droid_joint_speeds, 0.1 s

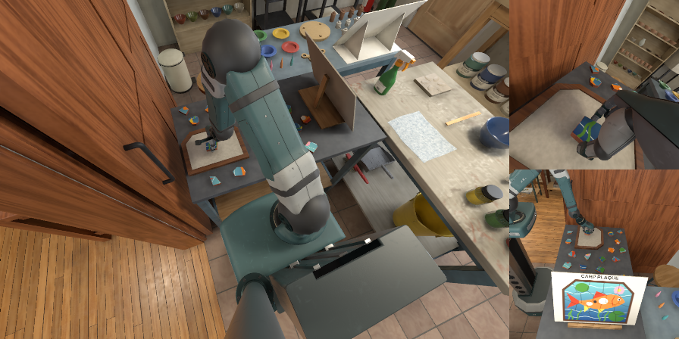R joints -13 42 124 -21 23, 527 134 54, -6 23 -97, 99 -9 -8, 27, tips 15 17 125, 15 74 125, 6 43 69. Torso joints 727. Base. Camera -3 149 817, 40 -17 -90, -40 -92 0

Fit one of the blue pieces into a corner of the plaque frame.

[-0.43, 0.03, -0.01, 0.00, 0.06, 0.87, 0.000, 0.000, 0.000, 0.000, 0.000, 0.000, 0.000, 0.000, 0.000, 0.000, 0.000, 0.000, 0.00]
